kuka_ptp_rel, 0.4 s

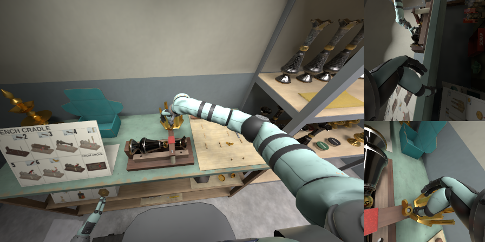R joints 67 25 -62 73 75 -62 34, 559 19 958, -1 0 -100, 72 69 -1, 41, tips 12 13 104, 18 66 105, 4 67 105. L joints 11 58 -99 82 -58 -106 153, 245 370 759, 84 22 -50, -53 59 -61, 44, tips 13 -10 104, 17 -67 105, 3 -67 105. Torso joints 333. Base. Head -6 44. Camera 97 -8 1463, 68 -8 -73, -11 -99 1

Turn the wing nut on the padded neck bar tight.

R: PTP_REL {A1 1.62, A2 1.37, A3 -0.11, A4 2.04, A5 1.28, A6 -1.48, A7 1.65}
R: GRIP(42.6)
R: SET_thumb({thumb_x 1.3, thumb_y -0.7, thumb_z 0.0})
L: PTP_REL {A1 0.60, A2 2.53, A3 -0.28, A4 4.22, A5 0.07, A6 -0.33, A7 -1.58}
SET_torso({t1 -11.6})
